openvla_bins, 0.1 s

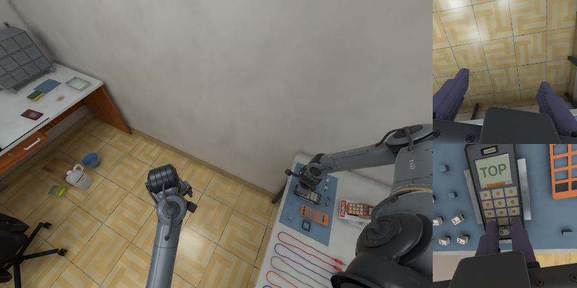R 435 238 929, 19 48 86, -44 82 -37, 20. L -141 215 651, 0 58 82, 74 -55 39, 94. Base. Camera 1729, 0 -58 -82

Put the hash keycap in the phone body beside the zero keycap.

130 125 127 126 127 130 55 128 128 128 128 128 128 255 128 128 128
